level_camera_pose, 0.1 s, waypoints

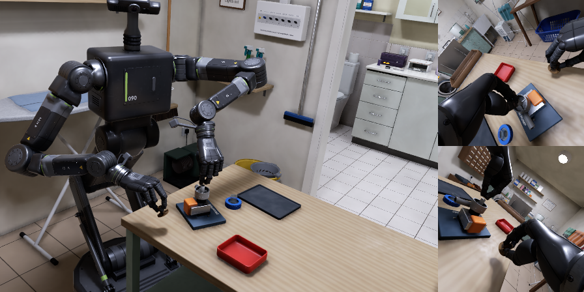R -125 662 1050, 50 85 -17, 80 -53 -28, 5, tips 15 36 124, 24 56 125, 7 57 126, -10 43 56, -22 42 51. L 4 607 1146, 0 100 0, -34 0 94, 0, tips 15 -40 125, 24 -52 126, 7 -51 126, -10 -40 66, -21 -39 60. Base. Camera 1541, 4 39 92, 100 -9 0
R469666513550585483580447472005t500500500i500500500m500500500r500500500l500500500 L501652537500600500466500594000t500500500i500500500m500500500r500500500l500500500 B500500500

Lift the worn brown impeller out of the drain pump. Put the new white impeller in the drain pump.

R469665513550585483580447472000t501510497i499495498m500496498r500499500 L501653537499600500466500594000t501491497i499505498m499505497r500499498l500500498 B499500500
